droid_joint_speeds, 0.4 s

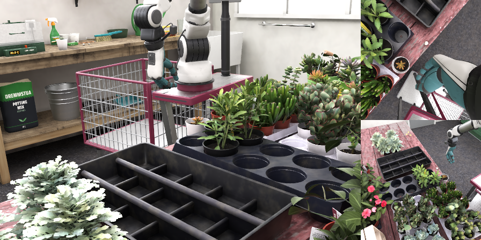R joints 33 23 -46 118 23 61 3, 446 -450 215, 7 76 -64, -5 -64 -77, 9, tips 15 35 125, 23 59 125, 6 58 125, -10 40 66. Camera 1301 -1452 492, -61 73 -30, 78 63 -4

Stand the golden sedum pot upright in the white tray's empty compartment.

[-0.21, -0.04, -0.17, 0.14, 0.03, -0.16, 0.62, 0.91, 0.000, 0.000, 0.000, 0.000, 0.000, 0.000, 0.000, 0.000, 0.000, 0.000, 0.000, 0.000]
